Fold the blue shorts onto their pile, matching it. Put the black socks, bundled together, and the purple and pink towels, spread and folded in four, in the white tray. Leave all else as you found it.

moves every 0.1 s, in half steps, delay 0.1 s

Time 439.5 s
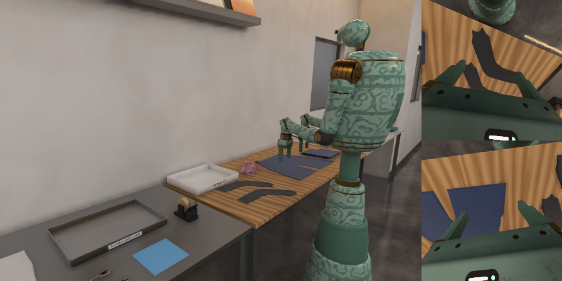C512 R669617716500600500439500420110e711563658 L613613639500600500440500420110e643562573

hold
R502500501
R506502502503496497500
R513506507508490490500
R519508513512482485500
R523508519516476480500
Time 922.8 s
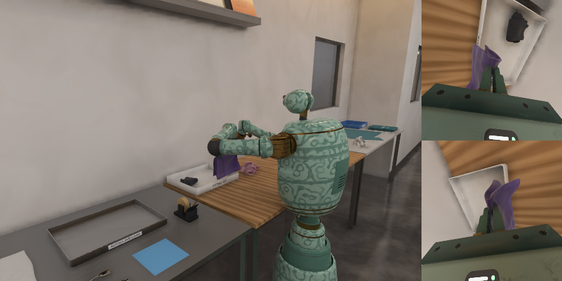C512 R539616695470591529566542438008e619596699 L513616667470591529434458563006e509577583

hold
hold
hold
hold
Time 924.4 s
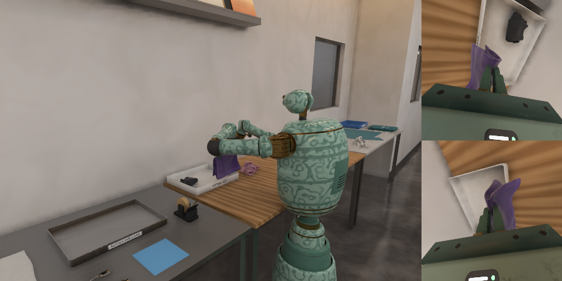C512 R540616695470591529566542438008e619596699 L513616667470591529434458563006e509577583

hold
hold
hold
hold
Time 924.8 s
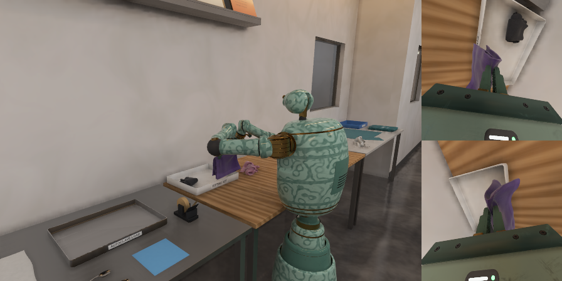C512 R540616695470591529566542438008e619596699 L513616667470591529434458563006e509577583

hold
hold
hold
hold
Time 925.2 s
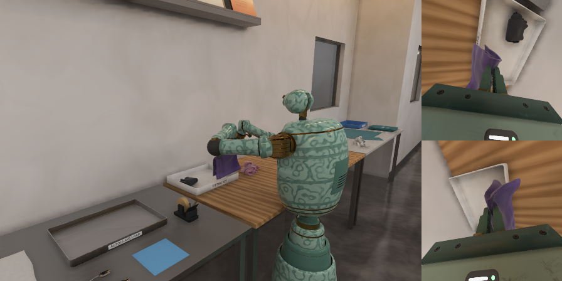C512 R540616695470591529566542438008e619596699 L513616667470591529434458563006e509577583

hold
hold
hold
hold
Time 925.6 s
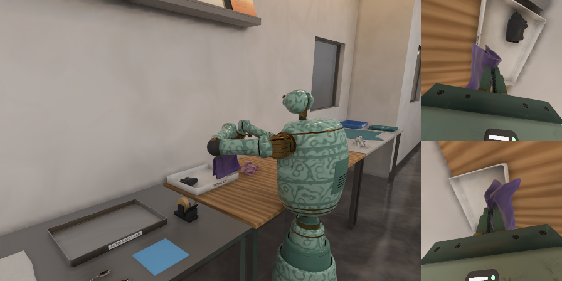C512 R540616695470591529566542438008e619596699 L513616667470591529434458563006e509577583

hold
hold
hold
hold
hold
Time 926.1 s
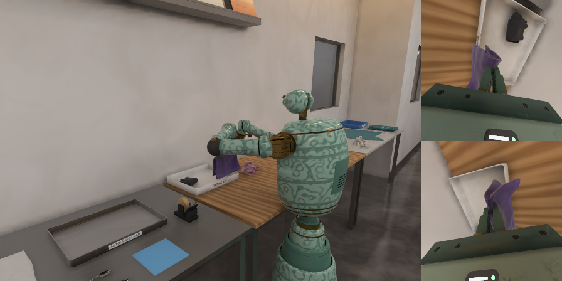C512 R540616695470591529566542438008e619596699 L513616667470591529434458563006e509577583

hold
R495498509503500503500 L495498509503500503500
R484498520505500504500 L484498520504500506500
R476498532508498507500 L475498534508500507500
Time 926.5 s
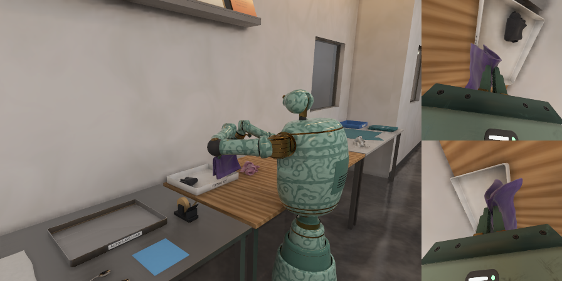C512 R538616698469590531565544438008e618596698 L511616669468590530435456562006e509577584

R469496540511500510500 L468498542509500510500
R468496542511500512500 L467496546511500510500
R466496543511500512500 L467494546513500511500
R466496543512500513500 L466496543512500513500
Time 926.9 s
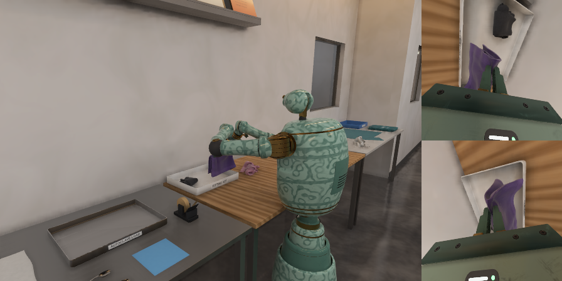C512 R531616707462585537561553441008e617596698 L504616679462585537439447559006e512580589

R466496541512500513500 L466496543511500512500
R465494539511500512500 L466496543512502513500
R465494539511500512500 L466496541512502513500
R463496538512500513500 L463494540512500513500
